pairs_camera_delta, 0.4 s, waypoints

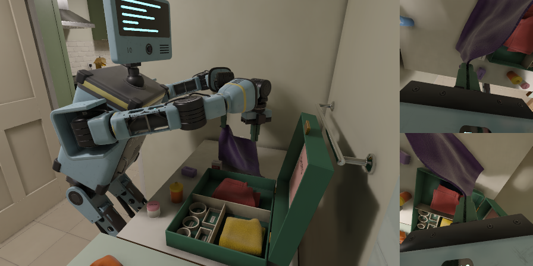R 226 22 949, 1 93 37, 96 -11 27, 2. L 113 -40 1082, 1 93 36, -35 34 -87, 3. Base. Camera 1389, 0 -93 -36

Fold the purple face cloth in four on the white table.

R: position x=-4 y=-41 z=-47 rotation rx=-0.1 ry=-0.4 rz=-0.2 grip=-2 | L: position x=+4 y=-41 z=-29 rotation rx=+0.3 ry=+12.3 rz=+4.8 grip=+2 | base forward=+0 left=+0 turn_left=+0.0
